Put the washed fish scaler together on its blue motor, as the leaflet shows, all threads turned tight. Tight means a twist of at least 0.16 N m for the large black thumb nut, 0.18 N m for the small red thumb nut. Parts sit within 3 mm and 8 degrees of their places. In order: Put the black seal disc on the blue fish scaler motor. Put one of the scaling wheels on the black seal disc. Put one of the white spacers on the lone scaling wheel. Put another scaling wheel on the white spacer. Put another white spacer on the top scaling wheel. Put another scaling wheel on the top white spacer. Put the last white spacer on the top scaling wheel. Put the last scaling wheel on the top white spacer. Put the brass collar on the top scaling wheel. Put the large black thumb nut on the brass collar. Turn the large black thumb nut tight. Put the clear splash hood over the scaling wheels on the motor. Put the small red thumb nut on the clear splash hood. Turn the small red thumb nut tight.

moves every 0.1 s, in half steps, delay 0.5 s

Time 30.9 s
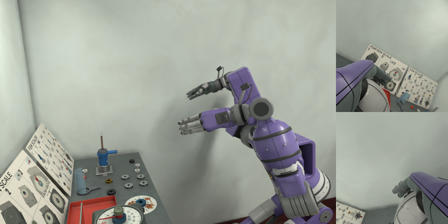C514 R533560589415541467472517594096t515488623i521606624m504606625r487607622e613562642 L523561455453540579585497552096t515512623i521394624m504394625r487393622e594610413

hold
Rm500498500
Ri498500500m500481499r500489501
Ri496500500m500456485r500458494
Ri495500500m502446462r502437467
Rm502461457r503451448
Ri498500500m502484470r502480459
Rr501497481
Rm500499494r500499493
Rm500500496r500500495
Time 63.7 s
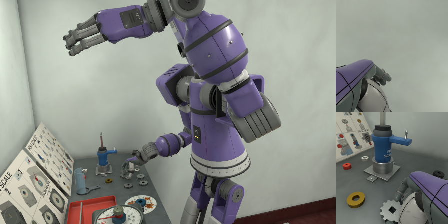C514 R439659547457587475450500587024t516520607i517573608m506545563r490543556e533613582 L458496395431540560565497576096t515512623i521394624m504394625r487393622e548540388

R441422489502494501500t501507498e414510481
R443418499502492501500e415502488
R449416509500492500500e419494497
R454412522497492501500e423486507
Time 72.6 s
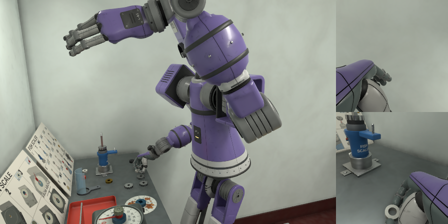C514 R454666567462587468436500577014t517525606i518564608m506543574r490540566e552597593 L458496395431540560564497576096t515512623i521394624m504394625r487393622e548540388

Rm500500497r500500497
Rm500500497r500500497
Rt499502498i501495498m500500497r500500497
Rt499503498i501494498m500500497r500500497
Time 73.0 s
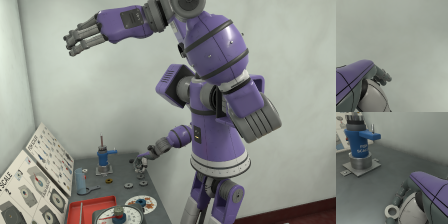C514 R454666567462587468436500577013t518526606i518563608m506543573r490540564e552597593 L458496395431540560564497576096t515512623i521394624m504394625r487393622e548540388

Rm500500497r500501497
R500498500t498502498i500495498m500500497r500501497
R503488495i501495498m500500497
R504474487t499500499i501496498m500501498r500501499
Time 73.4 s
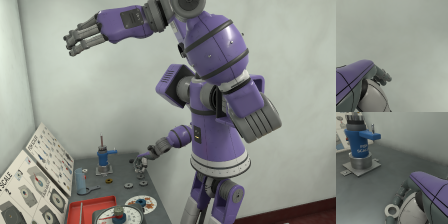C514 R454666567462587468436500577012t518527607i518564608m506544569r490540561e552597593 L458496395431540560564497576096t515512623i521394624m504394625r487393622e548540388

R502450468502502501500t499499499m500501500r500501500
R494428448502506501500i500497499m500500501r500501501e493512492
R475424437504510502500t499501499m500500502r500500502e465534490
R459428433505512503500t500502499m500500501r500500501e447558468
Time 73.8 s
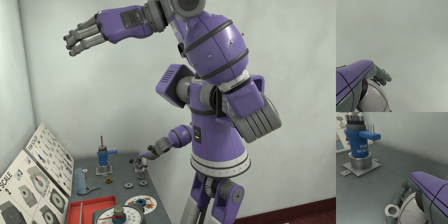C514 R455665567462587469436500577012t518527606i518564608m506544565r490541557e553597593 L458496395431540560564497576096t515512623i521394624m504394625r487393622e548540388

R446436438505512504500t500503499i501496498e433568450
R436440440505510504500t500503499m500500498r500501499e405566458
R428440447504508502500r500501498e390560456
R423438458504508502500t499501499i500496499r500500499e390552447
